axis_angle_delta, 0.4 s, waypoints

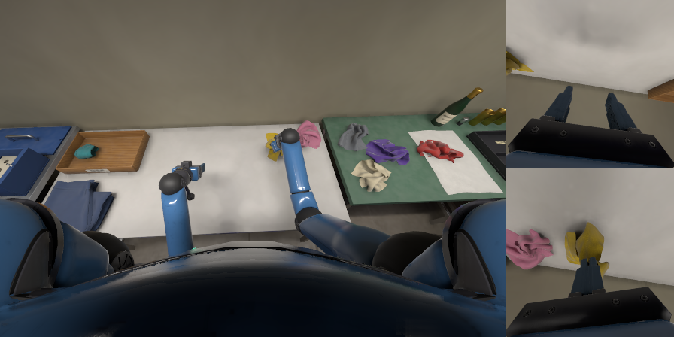R 635 -127 150, 46 7 -89, -41 90 -14, 3. L 481 259 208, 71 0 -71, 0 100 0, 61. Base. Head 0 60. Camera 97 0 861, 50 0 -87, 0 -100 0

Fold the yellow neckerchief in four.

right position: -1.8 1.9 6.9; rotation: -0.23 -0.65 0.72 13.0; gripper: 0.5
left position: 0.0 0.0 0.0
base: 0.0 0.0 0.0
